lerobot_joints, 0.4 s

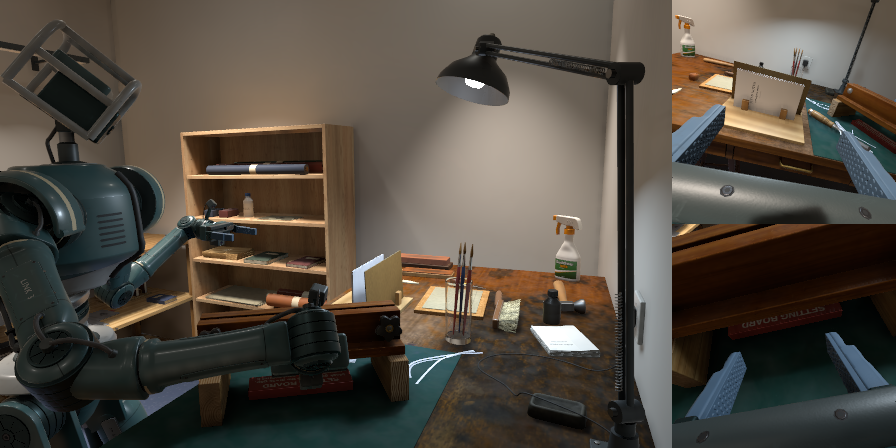R joints 48 44 -35 66 -70 94 -86, 512 -253 109, -9 81 -57, 99 11 1, 79. L joints -24 17 69 121 112 -78 125, 294 446 218, 90 -43 -7, -43 -90 1, 110. Torso joints 478. Base. Camera 549 -973 454, 3 99 -15, 100 -3 -3
{"right_j1.pos": 47.5, "right_j2.pos": 44.0, "right_j3.pos": -35.5, "right_j4.pos": 65.9, "right_j5.pos": -70.4, "right_j6.pos": 93.9, "right_j7.pos": -86.0, "right_grip.pos": 72, "left_j1.pos": -24.2, "left_j2.pos": 16.9, "left_j3.pos": 69.4, "left_j4.pos": 121.2, "left_j5.pos": 111.6, "left_j6.pos": -77.8, "left_j7.pos": 125.3, "left_grip.pos": 100, "t1.pos": 478.0, "forward.pos": 0.0, "left.pos": 0.0, "turn_left.pos": 0.0}

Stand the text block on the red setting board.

{"right_j1.pos": 54.9, "right_j2.pos": 45.6, "right_j3.pos": -32.6, "right_j4.pos": 71.6, "right_j5.pos": -67.8, "right_j6.pos": 99.3, "right_j7.pos": -74.1, "right_grip.pos": 72, "left_j1.pos": -24.2, "left_j2.pos": 16.9, "left_j3.pos": 69.4, "left_j4.pos": 121.2, "left_j5.pos": 111.6, "left_j6.pos": -77.8, "left_j7.pos": 125.3, "left_grip.pos": 100, "t1.pos": 477.9, "forward.pos": 0.1, "left.pos": 0.2, "turn_left.pos": 0.0}
